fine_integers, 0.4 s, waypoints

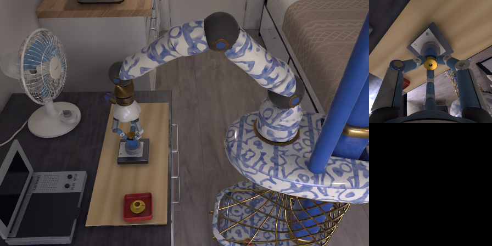R 557 114 111, 0 0 -100, -84 -55 0, 25, tips 0 -20 147, 18 11 147, -18 10 147. Base. Camera 211 856 911, 15 -71 -69, -98 -20 -1
55658,11433,11085,-27620,14945,-30,2504,0,-1993,14670,1792,1121,14664,-1787,1002,14688,0,0,0

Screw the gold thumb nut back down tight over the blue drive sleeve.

55691,11372,11094,-30196,8499,-120,3318,0,-2509,14683,2230,1362,14673,-2256,1258,14705,-2,-4,-2
